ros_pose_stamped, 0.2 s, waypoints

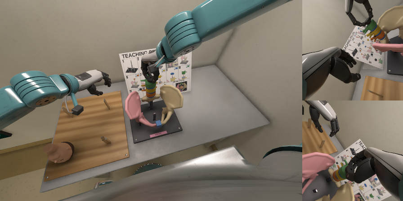R 464 -104 264, -1 0 -100, 94 34 -1, 24, tips 14 28 124, 24 67 125, 6 67 125. L 500 99 220, 31 -11 -95, -66 69 -29, 32, tips 15 -23 125, 23 -70 126, 7 -70 125. Base. Head -15 55. Camera 143 -19 576, 55 -15 -82, -26 -97 0
right_pose: {position: {x: 0.4639, y: -0.1036, z: 0.2644}, orientation: {x: -0.573, y: -0.820, z: 0.003, w: 0.003}}
right_gripper: {position: 0.0242}
right_thumb: {thumb_x: 0.0136, thumb_y: 0.0277, thumb_z: 0.1240}
right_index: {index_x: 0.0241, index_y: 0.0669, index_z: 0.1253}
right_middle: {middle_x: 0.0056, middle_y: 0.0667, middle_z: 0.1253}
left_pose: {position: {x: 0.4996, y: 0.0994, z: 0.2195}, orientation: {x: -0.378, y: 0.911, z: -0.109, w: 0.122}}
left_gripper: {position: 0.0318}
left_thumb: {thumb_x: 0.0148, thumb_y: -0.0234, thumb_z: 0.1246}
left_index: {index_x: 0.0235, index_y: -0.0704, index_z: 0.1258}
left_middle: {middle_x: 0.0065, middle_y: -0.0700, middle_z: 0.1252}
base: {forward: 0.0000, left: 0.0000, turn_left: 0.000}
head: {pan: -0.260, tilt: 0.962}

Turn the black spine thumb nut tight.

right_pose: {position: {x: 0.4652, y: -0.1029, z: 0.2644}, orientation: {x: -0.865, y: -0.502, z: 0.002, w: 0.001}}
right_gripper: {position: 0.0102}
right_thumb: {thumb_x: 0.0165, thumb_y: 0.0399, thumb_z: 0.1206}
right_index: {index_x: 0.0230, index_y: 0.0602, index_z: 0.1236}
right_middle: {middle_x: 0.0056, middle_y: 0.0605, middle_z: 0.1232}
left_pose: {position: {x: 0.4991, y: 0.0998, z: 0.2197}, orientation: {x: -0.379, y: 0.910, z: -0.109, w: 0.124}}
left_gripper: {position: 0.0315}
left_thumb: {thumb_x: 0.0149, thumb_y: -0.0232, thumb_z: 0.1246}
left_middle: {middle_x: 0.0065, middle_y: -0.0707, middle_z: 0.1255}
base: {forward: 0.0007, left: -0.0004, turn_left: 0.000}
